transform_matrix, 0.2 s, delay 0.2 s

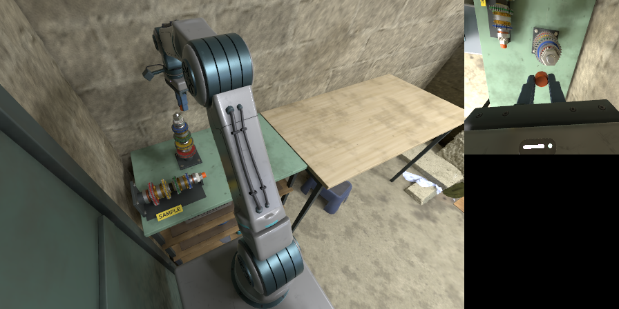R 633 26 316, 1 0 -100, 97 22 1, 22. Camera -6 117 745, 60 -28 -75, -42 -91 0
matrix: -0.222 0.975 0.014 0.633 0.975 0.222 0.001 0.026 -0.002 0.014 -1.000 0.316; gripper: 0.022

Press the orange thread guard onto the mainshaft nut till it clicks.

matrix: -0.224 0.975 0.013 0.648 0.975 0.224 0.002 0.054 -0.001 0.013 -1.000 0.318; gripper: 0.000
